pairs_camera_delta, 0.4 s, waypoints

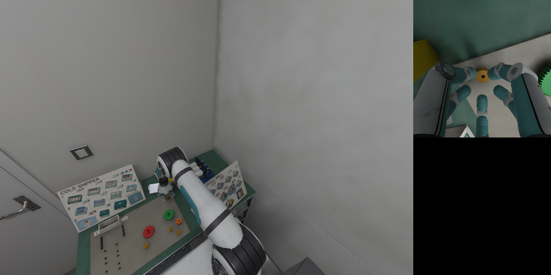R -295 438 1043, 0 80 60, -63 47 -62, 38, tips 0 -27 147, 25 -8 146, 16 22 147, -16 22 147, -25 -8 147. Base. Camera 1033, 0 -80 -60

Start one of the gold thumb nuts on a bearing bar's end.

position x=+1 y=+26 z=+18 grip=+1 thumb thumb_x=+0 thumb_y=-1 thumb_z=-1 index index_x=+0 index_y=+0 index_z=+0 middle middle_x=+0 middle_y=+0 middle_z=+0 ring ring_x=+0 ring_y=+0 ring_z=+0 little little_x=+0 little_y=+0 little_z=+0 | base forward=+0 left=+0 turn_left=+0.0
